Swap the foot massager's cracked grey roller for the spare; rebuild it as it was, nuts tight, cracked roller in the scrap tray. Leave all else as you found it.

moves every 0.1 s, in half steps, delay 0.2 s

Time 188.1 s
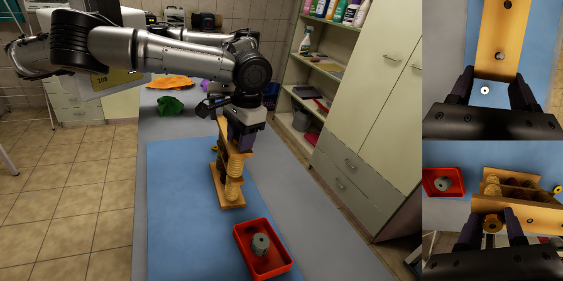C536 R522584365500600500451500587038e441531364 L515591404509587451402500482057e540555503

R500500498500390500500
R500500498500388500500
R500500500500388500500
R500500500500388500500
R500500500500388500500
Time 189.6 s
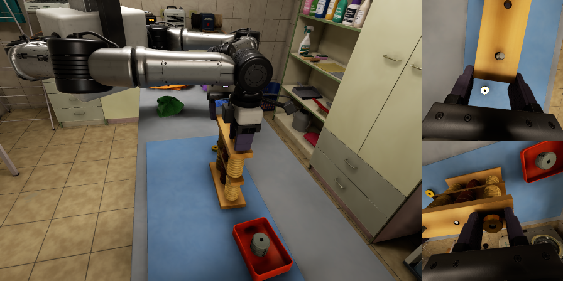C536 R522584364500600500517500401038e440539360 L515591404509587451402500482057e540555503

R500500500500388500500
R500500500500390500500
R500500500500388500500
R500500500500388500500
R500500500500390500500
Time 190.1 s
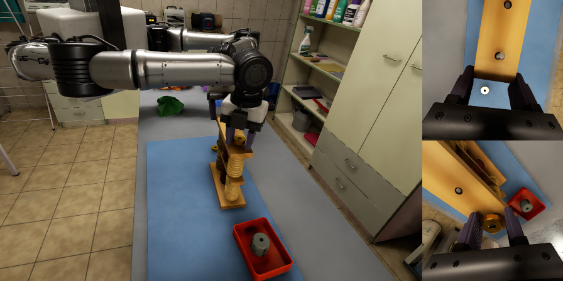C536 R522584364500600500596500470038e440541360 L515591404509587451402500482057e540555503

R500500500500390500500
R500500500500388500500
R500500500500388500500
R500500500500388500500
R500500500500396500462
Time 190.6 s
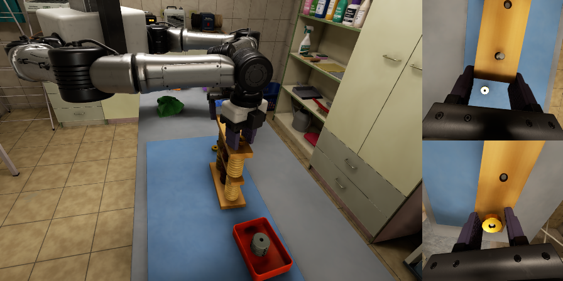C536 R522584365500600500583500556038e441543360 L515591404509587451402500482057e540555503

R500500500500434500500
hold
hold
R500500500500510500500
R500500500500546500500
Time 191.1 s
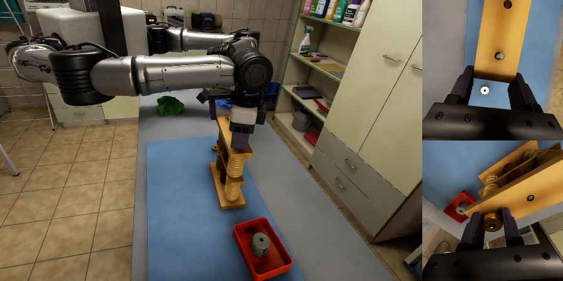C536 R522584364500600500518500598028e441544359 L515591404509587451402500482057e540555503

R500500500500586500500e500488502
R500500500500608500500
R500500500500614500500
R500500500500614500500
R500500500500614500500
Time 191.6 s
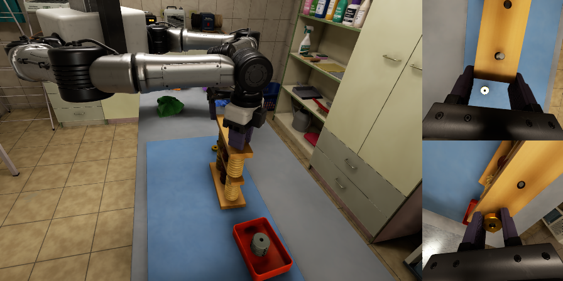C536 R522584364500600500556500583027e440542360 L515591404509587451402500482057e540555503

R500500502500616500500
R500500502500616500500
R502500502500614500500
R502500502500614500500
R502500500502616500500
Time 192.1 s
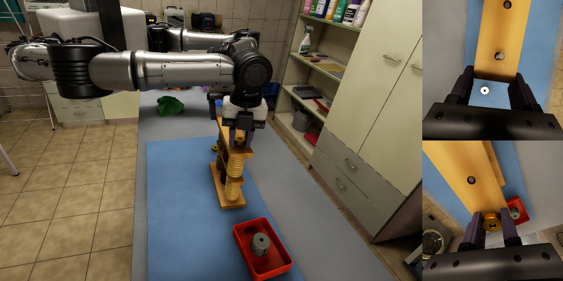C536 R522584364500600500599500485027e440541360 L515591404509587451402500482057e540555503

R500500500502616500500
R500500500500616500500e498488502
R502500500500616500500
R502500500500616500500
R502500500500614498500
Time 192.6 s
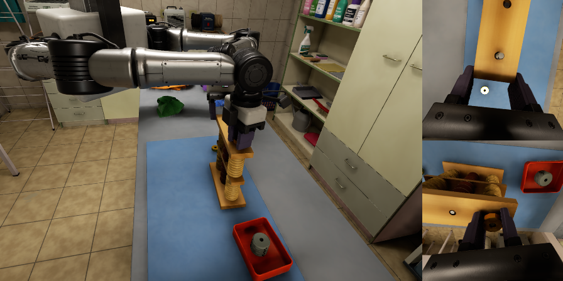C536 R522584364500600500538500408027e440539360 L515591404509587451402500482057e540555503

R502500500500614498500
R502500500500616498500
R502500500500616498500
R502500498500614498500
R502500498500616500500e501484508
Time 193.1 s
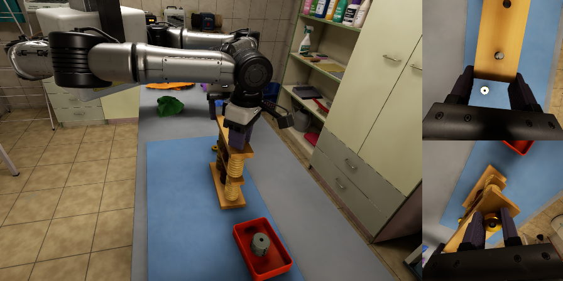C536 R522584365500600500440500420027e441537361 L515591404509587451402500482057e540555503

R502500498500616500500
R502500498500616500500
R502500498500614498500
R502500498500616500500
R502500498500616500500
